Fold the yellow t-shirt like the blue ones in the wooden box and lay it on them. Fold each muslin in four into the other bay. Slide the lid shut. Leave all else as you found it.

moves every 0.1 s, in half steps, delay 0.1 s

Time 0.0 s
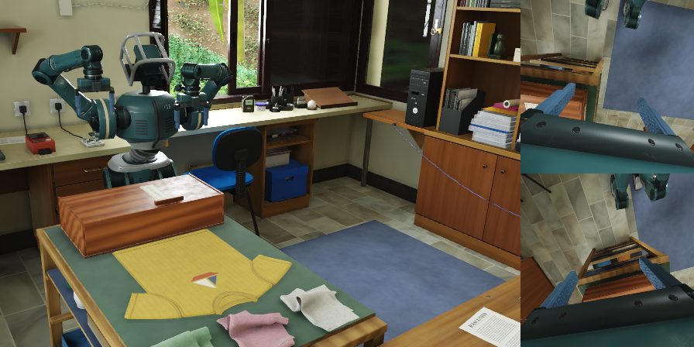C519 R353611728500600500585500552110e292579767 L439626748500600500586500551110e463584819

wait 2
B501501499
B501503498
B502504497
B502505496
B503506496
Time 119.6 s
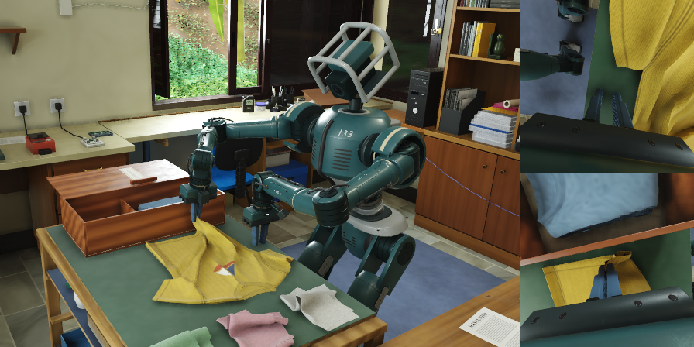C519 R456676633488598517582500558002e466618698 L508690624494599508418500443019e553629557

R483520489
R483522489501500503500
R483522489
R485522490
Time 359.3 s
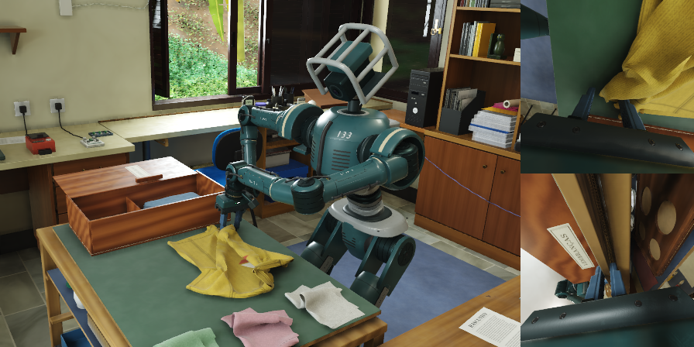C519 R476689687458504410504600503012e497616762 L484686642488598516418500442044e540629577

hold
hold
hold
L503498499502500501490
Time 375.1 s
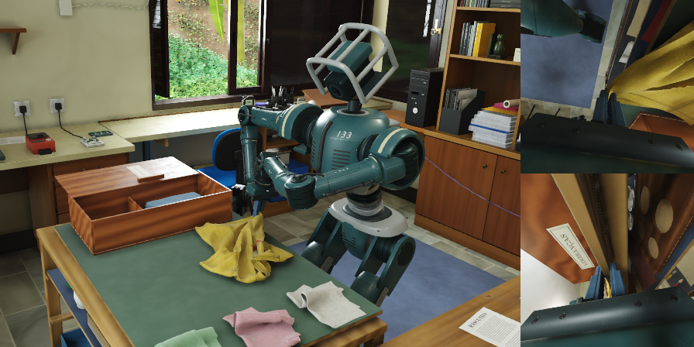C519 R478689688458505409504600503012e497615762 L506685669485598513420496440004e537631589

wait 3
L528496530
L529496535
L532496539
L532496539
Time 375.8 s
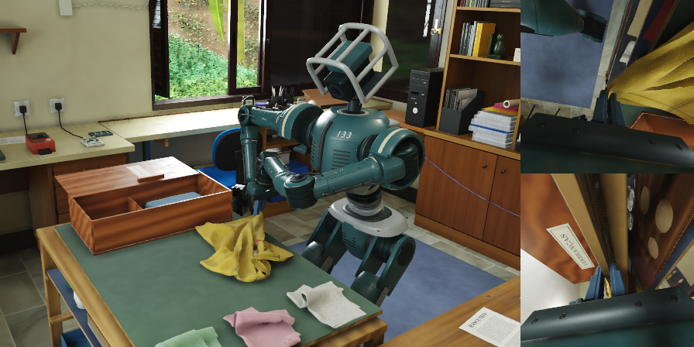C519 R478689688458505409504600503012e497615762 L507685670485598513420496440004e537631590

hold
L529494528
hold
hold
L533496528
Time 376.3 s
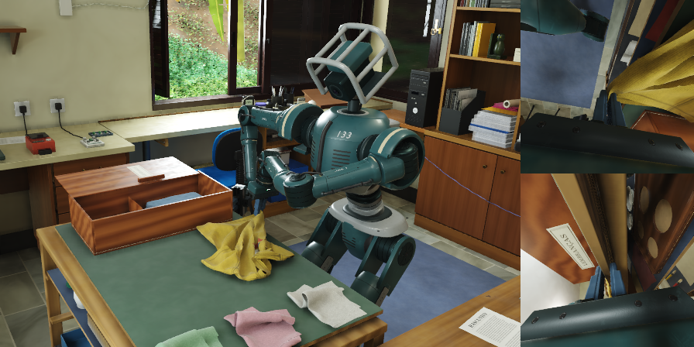C519 R478689688458505409505600503012e497615762 L507685671485598513420496440004e536631592

L537494532
L541494534
L540494531
hold
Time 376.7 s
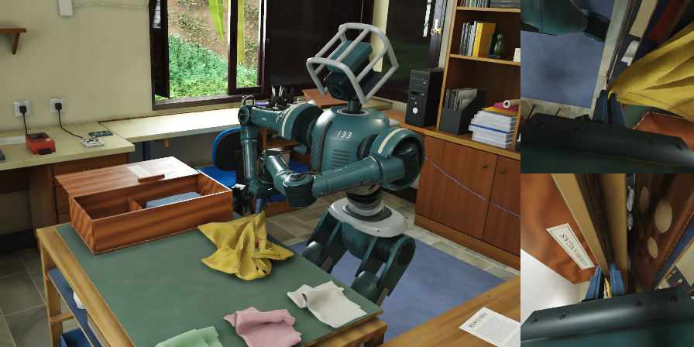C519 R478689688458505409505600503012e497615762 L509685673485598513420495440004e536631592

L531496527
hold
hold
hold
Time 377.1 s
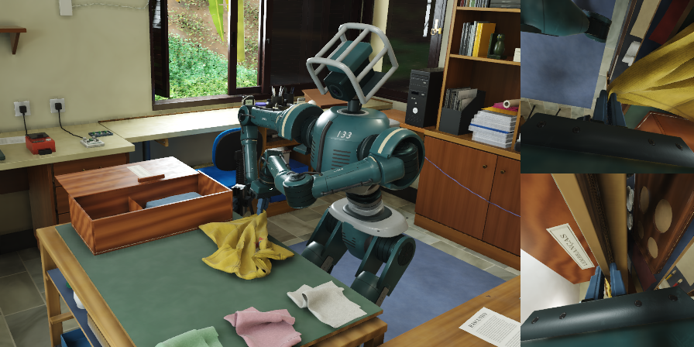C519 R478689688458505409505600503012e497615762 L510685673485598513420495440004e536631593

L533494528
L538494531
L542494532
L540494531
L537494528
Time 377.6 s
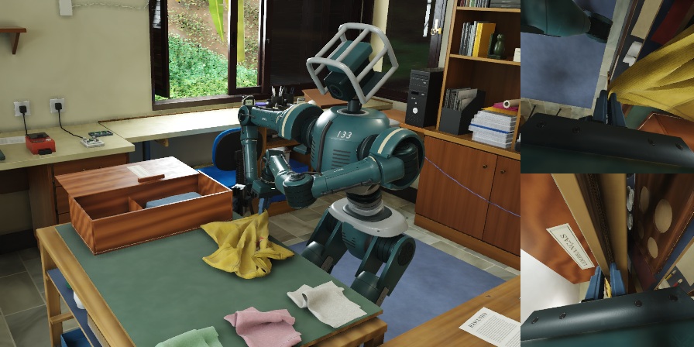C519 R478689688458505409505600503012e497615762 L512685674485598513420495440004e536631593

L532494525
hold
hold
L533494528
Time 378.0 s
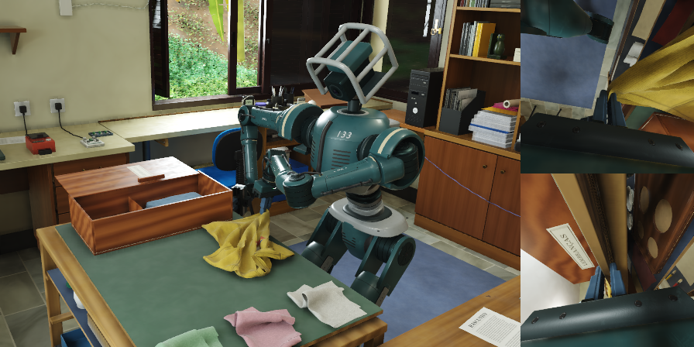C519 R478689688458505409505600503012e497615762 L512685674485598513420495440004e536631593

L538494531
L542494532
L540494531
L536494527
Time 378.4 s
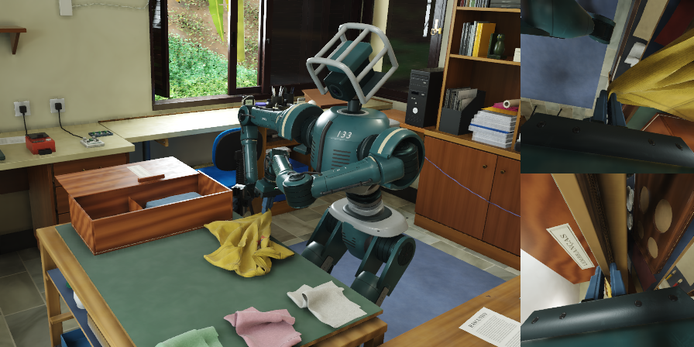C519 R478689688458505409505600503012e497615762 L515685676485598513420495440004e536632594

L532494525
hold
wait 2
L534494526
L539494529
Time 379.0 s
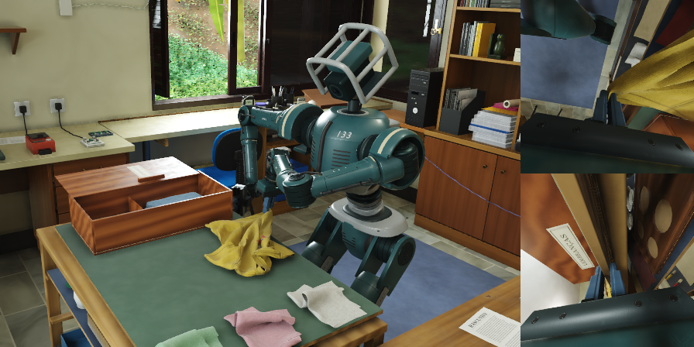C519 R478689688458505409505600503012e497615762 L515684676485598513420495440004e536632595

L541494530
L539494529
L536494527
hold
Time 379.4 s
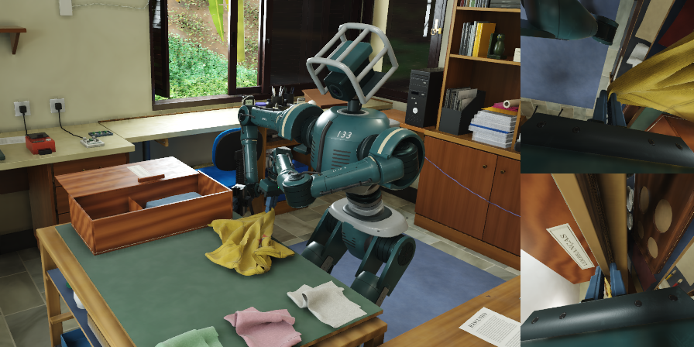C519 R478689688458505409505600503012e497615762 L517684677484598513420495440004e536632595

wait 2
R488486487
R485486486 B497500500
R479486480 B494500500
R473486478 B491500500
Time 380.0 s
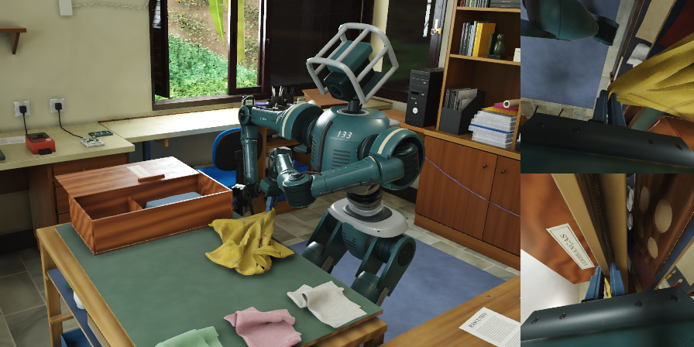C519 R478689688458505409505600503012e498615762 L519684678485598513420495440004e537632596

R471486474 B489500500
R467486472 B487500500
R465486471 B486500500
R465486471 B486500500
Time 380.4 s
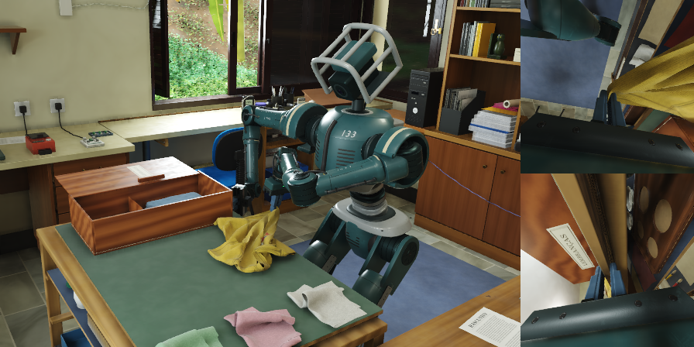C519 R478689688458505409505600503012e501616764 L522684681485598513420495440004e540632598

R465486471 B486500500
R465484471 B486500500
R467484472 B487500500
R471484477 B489500500
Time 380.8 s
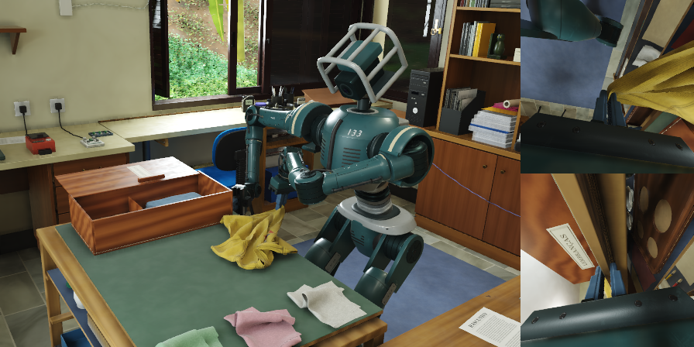C519 R478689688458505409505600503012e504617767 L527684684485598513420495440004e545632602

R475486478 B492500500
R479484483 B495500500
hold
R486484488
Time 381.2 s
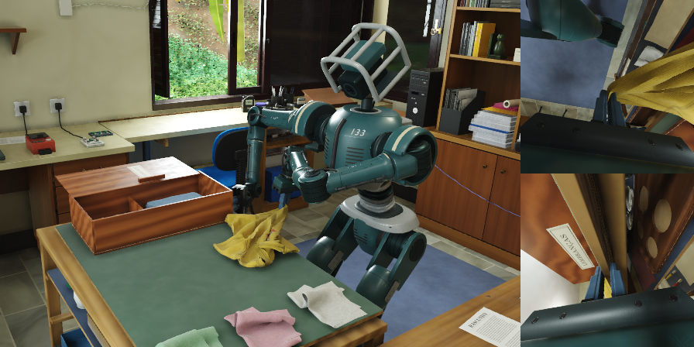C519 R478690688458505409505600503012e507618768 L530684686484598513420495440004e548632604

hold
hold
R502490501500500500500 L502498501500500500500
hold
R496490496 L513498509 B498500500
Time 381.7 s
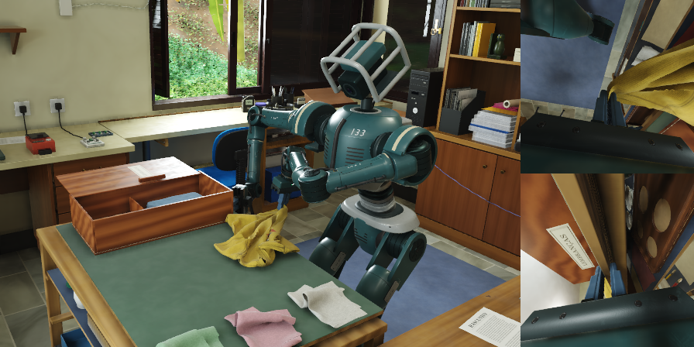C519 R479690689458505409505600503012e507618768 L528685685483598511421493439004e548631604

R486486488 B495500500
R481486484 B491500500
R476486481 B489500500
R472488479 B488500500
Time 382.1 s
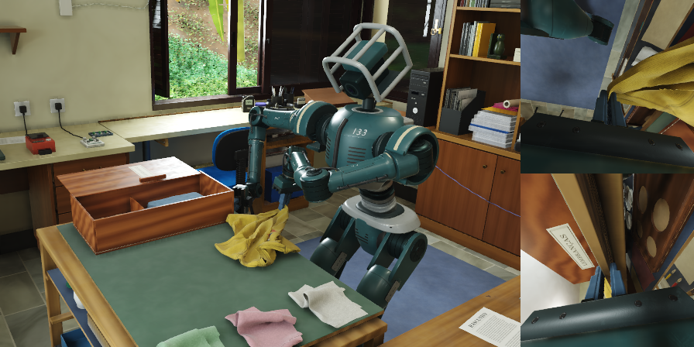C519 R479690689458505409505600503012e509619769 L530685686482598510422492438004e550631606

R471486478 B486500500
R505490503 L504498502500500500500 B502500500
hold
hold
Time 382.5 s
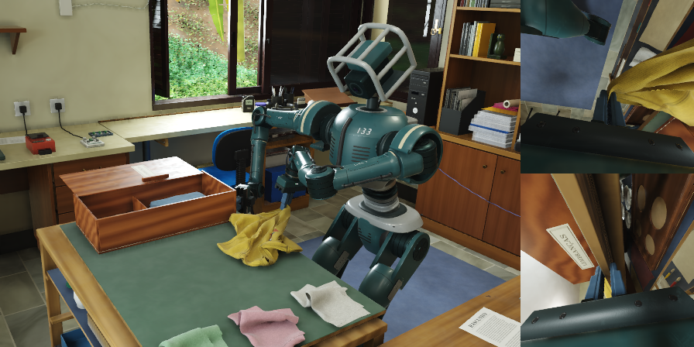C519 R481691691458505409505600504012e510619770 L529685685480598508423489437004e551630606

hold
hold
hold
hold
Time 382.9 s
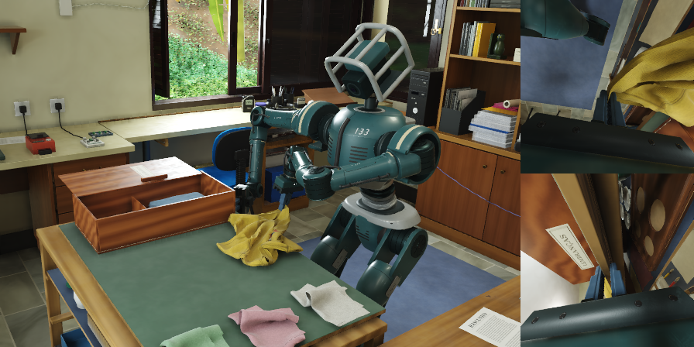C519 R480691691458505409505600504012e509619770 L529685685480598508423490437004e551631606

hold
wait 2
R503490499500500500500 L503498499500500500500
hold
hold
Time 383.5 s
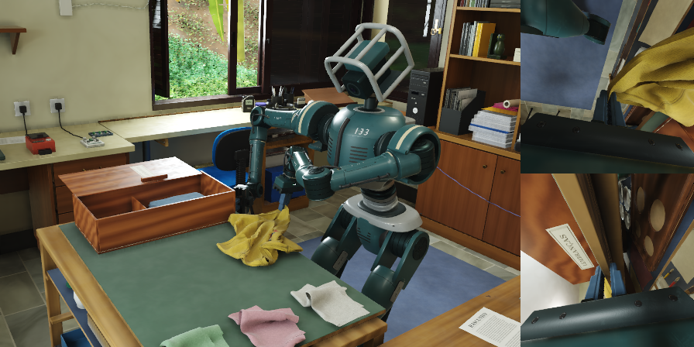C519 R480691691458505409505600504012e509619770 L529685685480598507423489437004e551630606

hold
hold
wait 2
R497488496 B498500500
R492488494 B496500500
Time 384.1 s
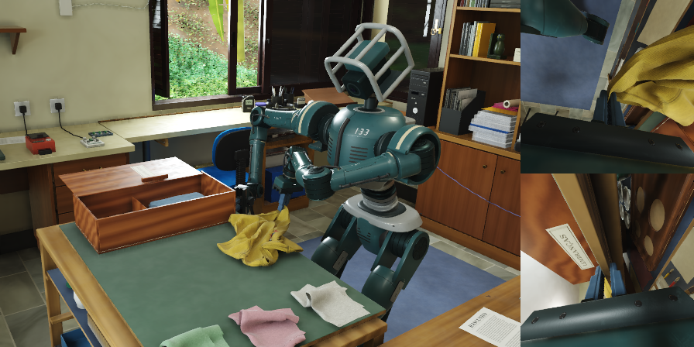C519 R480691691458505409505600504012e509619770 L529685685480598507423489437003e551630606

R488488489 B493500500
R482488487 B490500500
R478488482 B487500500
R476488481 B486500500
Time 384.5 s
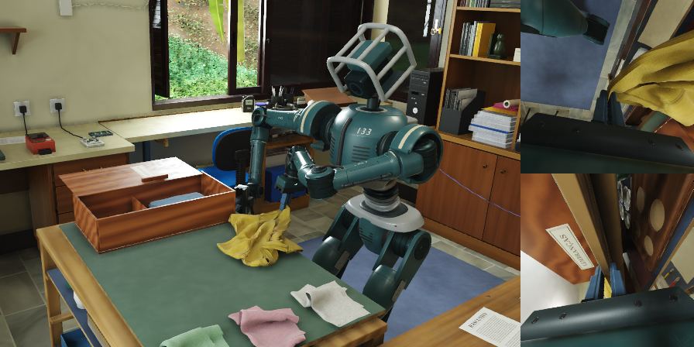C519 R481691691458505409505600504012e512620771 L531685686479598506424488436004e554630608

R474488480 B486500500
R473486482 B486500500
R473486482 B487500500
R474486485 B490500500
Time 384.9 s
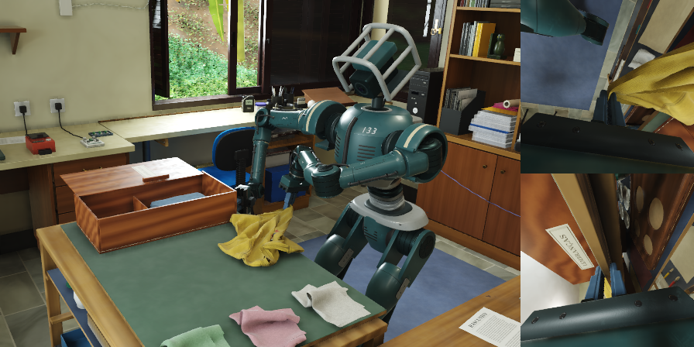C519 R482691691458505409505600504012e515621774 L535685689478597505425486436003e559630612

R476486486 B493500500
B496500500
R486484493
hold
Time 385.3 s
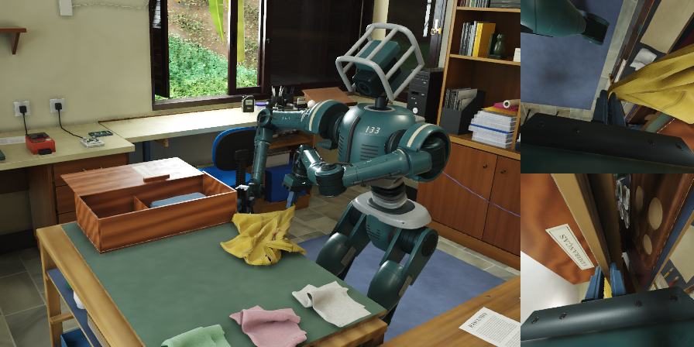C519 R482691691458505409505600504012e517622774 L537685690477597505424485437004e561630613

hold
hold
R502490501 L502498501500500500500
hold
hold
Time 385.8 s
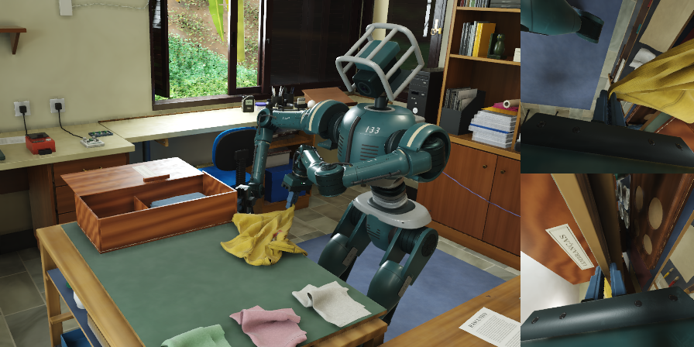C519 R483692692458505409505600503012e517622774 L535685689475597504425483437003e561629613

hold
hold
L515498510
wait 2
R495486497
R491486495 B498500500
R487486491 B495500500
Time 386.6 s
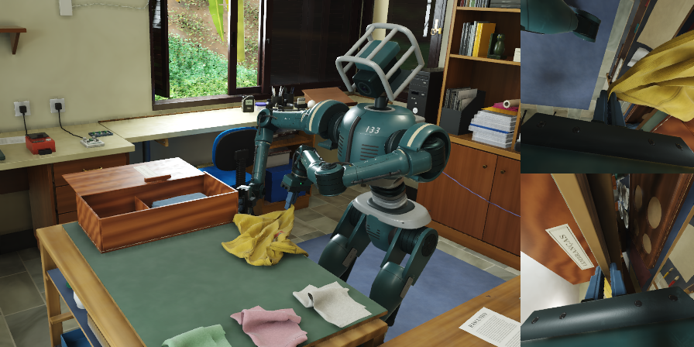C519 R483692692458505409505600503012e517622774 L535685689475597504425483437003e561629613

R479486487 B492500500
R476486486 B489500500
R473486482 B487500500
R473486482 B487500500
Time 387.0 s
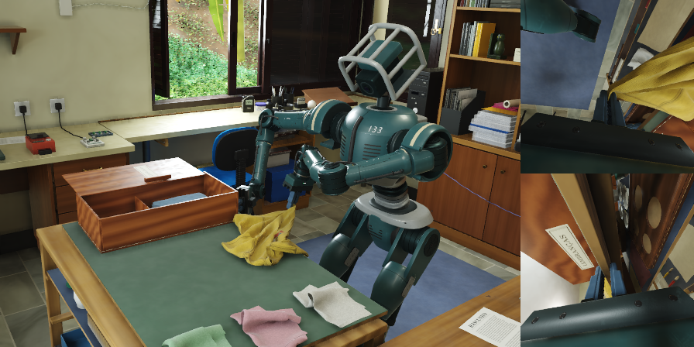C519 R483692692458505409505600503012e519623776 L538685691474597503425482436004e564629615

R474484485 B489500500
R474482485 B491500500
R505490503 L504498502500500500500 B503500500
hold
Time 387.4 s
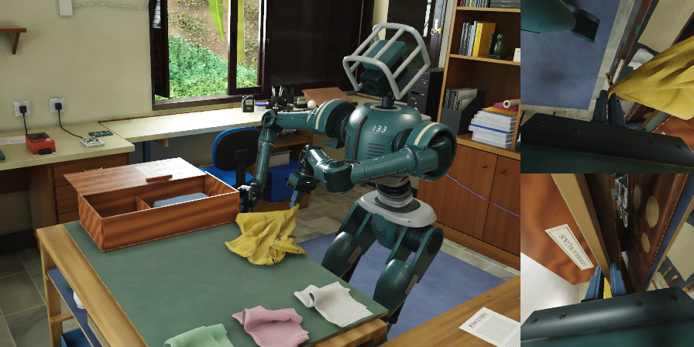C519 R485692693458505409505600504012e521624777 L538685691471596500426478436004e567628617

hold
R488488492
hold
hold
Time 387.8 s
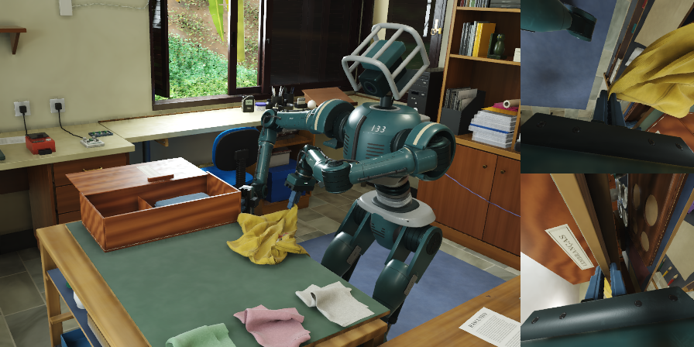C519 R485692693458505409505600503012e521623777 L537686691472596500426478436003e566628616

hold
hold
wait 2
R502490501 L503500499500500500500
hold
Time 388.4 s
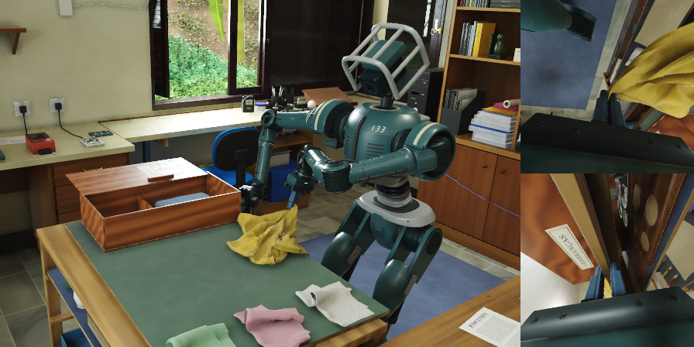C519 R485692693458505409505600503012e521623777 L537686690471596500426477436003e566628616

L507498504
hold
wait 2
R500494500 L506496505
R500498500 L504496502
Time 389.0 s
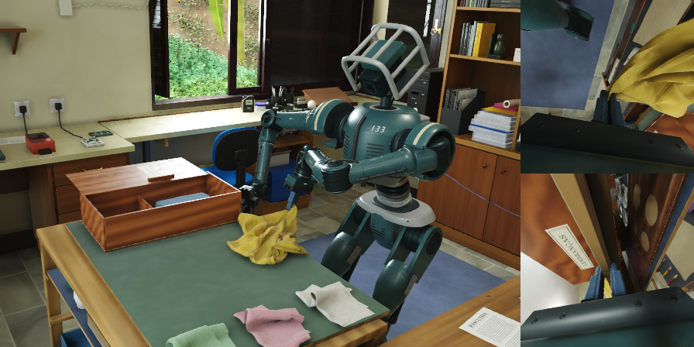C519 R485692693458505409505600503012e521623777 L536686690471596499427477436003e566628616

R500502500 L502498501
R500506500 L500498500
hold
hold
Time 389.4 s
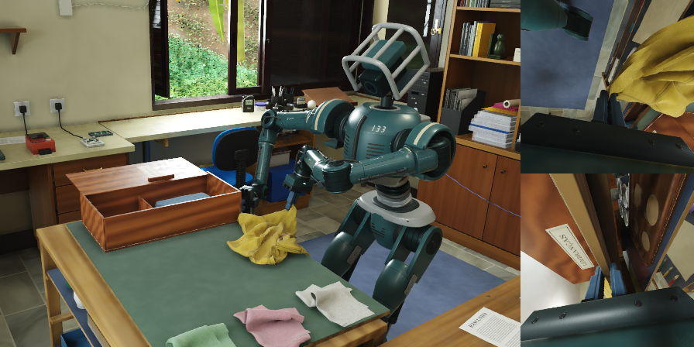C519 R485692693458504409504600502012e521624776 L535686689471596500426477436003e566628615

hold
R500492500500500500500
hold
hold
hold
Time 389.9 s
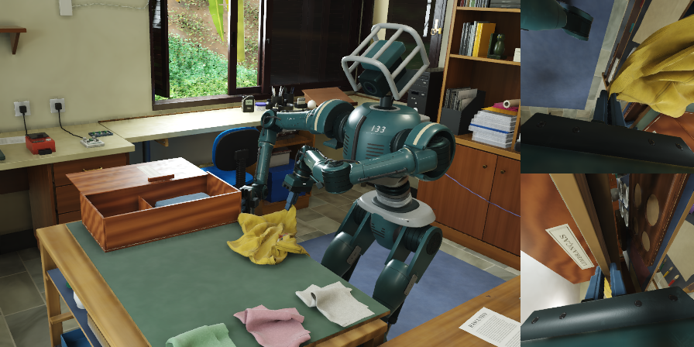C519 R485692693458504409504600502012e521624776 L535686689471596500426478436003e566628615

R502490501
hold
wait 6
R502498501500500500524
hold
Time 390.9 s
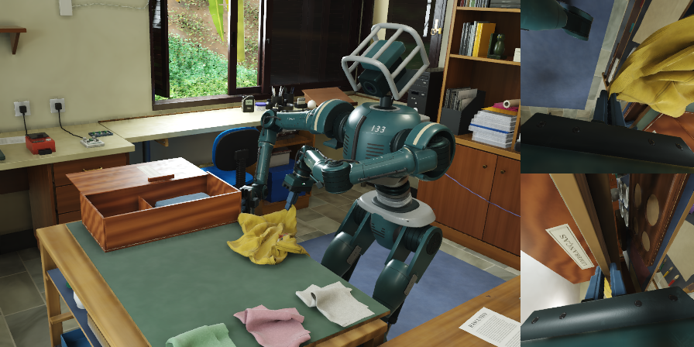C519 R485692693458503409504600502012e521624776 L535686689471596500426478436003e566628615

hold
hold
hold
hold
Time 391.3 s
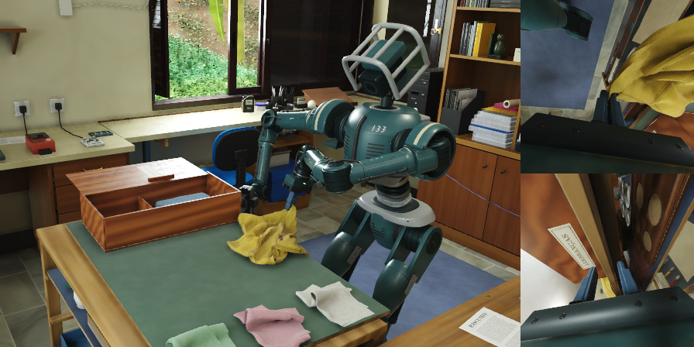C519 R485692693458503409504600502036e521624776 L535686689471596500426477436003e566628615

hold
hold
R502500501
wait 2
R504508506
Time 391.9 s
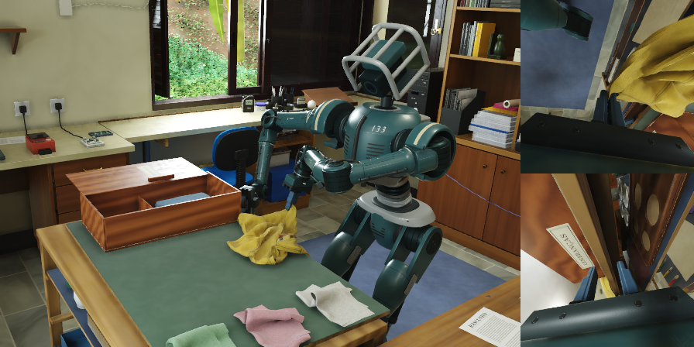C519 R486692693458504409504600502036e521624776 L535686689471596500426477436003e566628615

R508516515
R512516524498500504500
R517510529497500505500
R522510531498494504500
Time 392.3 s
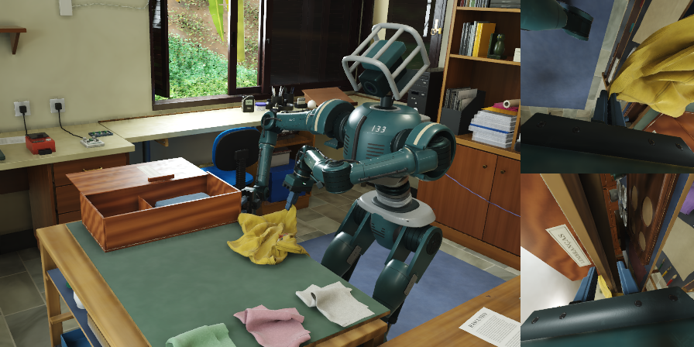C519 R488695698458502409502600501036e521625776 L535686689471596500426477436003e566628615

R527510531499488502500
R525512526500478500500
R520512522500470500500
R517510515500470500500
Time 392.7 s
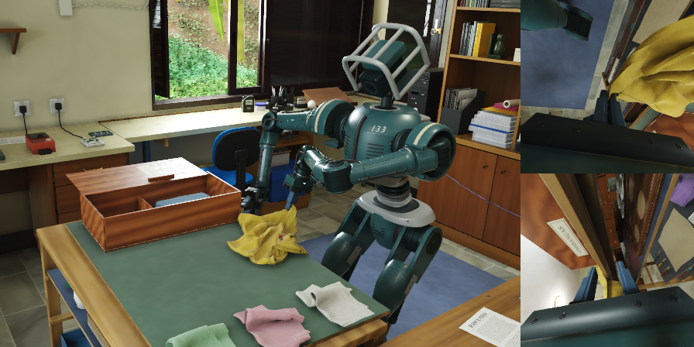C519 R492697703469501405501600501036e521625777 L535685689471596500426477436003e566628615

R514508512501476498500
hold
R502500501500496500500
hold
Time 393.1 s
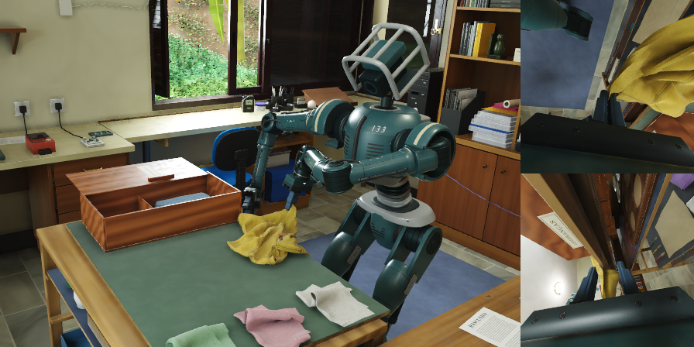C519 R495699705483502402502600501036e521626776 L535685689471596500426477436003e566628615

hold
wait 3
R501498498
hold
hold
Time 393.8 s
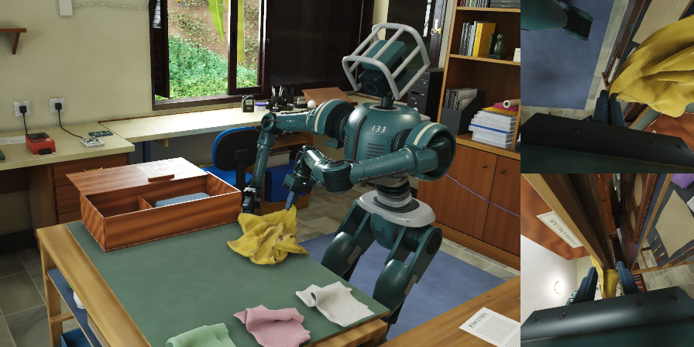C519 R495698705483502401501600501036e521626776 L535685689471596500426477436003e566628615

hold
R502496496499504502500
R505492491499508502500
R506488483500514500500
R507484477498518499500
